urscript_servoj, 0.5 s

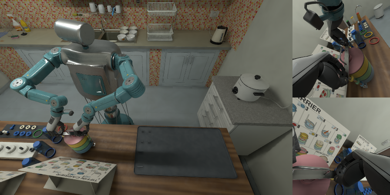R joints 82 22 -92 106 42 -98 107, 483 -81 210, 0 0 -100, 92 -40 0, 19, tips 14 29 124, 21 63 126, 4 63 126. L joints 107 35 -123 114 58 -34 51, 449 72 210, 0 0 -100, -68 74 0, 19, tips 15 -30 124, 21 -65 125, 4 -64 125. Torso joints 391. Base. Camera 773 548 991, -66 -13 -74, -19 98 0
servoj([1.4260, 0.3845, -1.6096, 1.8526, 0.7352, -1.7129, 1.8624]) # right
rq_move(204) # right
set_thumb([0.014, 0.029, 0.124]) # right
set_index([0.021, 0.063, 0.126]) # right
set_middle([0.004, 0.063, 0.126]) # right
servoj([1.8613, 0.6040, -2.1420, 1.9898, 1.0092, -0.5858, 0.8961]) # left
rq_move(203) # left
set_thumb([0.015, -0.030, 0.124]) # left
set_index([0.021, -0.065, 0.125]) # left
set_middle([0.004, -0.064, 0.125]) # left
set_torso([0.391])
set_base([0.000, 0.000, 0.0000])

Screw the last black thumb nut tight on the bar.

servoj([1.4649, 0.5577, -1.6623, 1.9668, 0.7228, -1.3371, 1.4441]) # right
rq_move(181) # right
set_thumb([0.014, 0.024, 0.124]) # right
set_index([0.021, 0.068, 0.126]) # right
set_middle([0.004, 0.069, 0.126]) # right
servoj([1.7370, 0.5494, -1.9882, 2.0795, 0.7684, -1.0734, 1.5127]) # left
rq_move(183) # left
set_thumb([0.014, -0.026, 0.124]) # left
set_index([0.021, -0.070, 0.125]) # left
set_middle([0.004, -0.069, 0.125]) # left
set_torso([0.393])
